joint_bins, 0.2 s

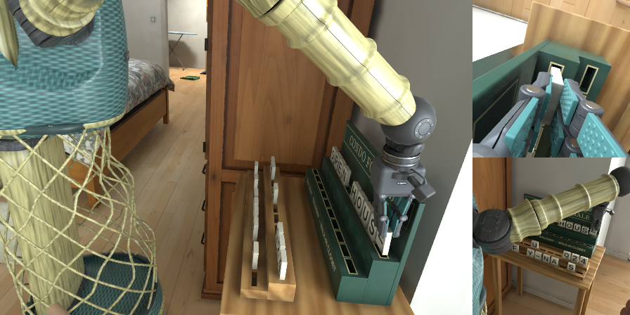R joints 119 52 25 80 122 47 -73, 809 -579 202, 13 7 -99, -97 19 -11, 12. Torso joints 772. Base. Camera 405 -1099 581, 13 91 -40, 99 -12 6

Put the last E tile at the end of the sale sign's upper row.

127 128 128 128 128 127 128 18 128 128 128 128
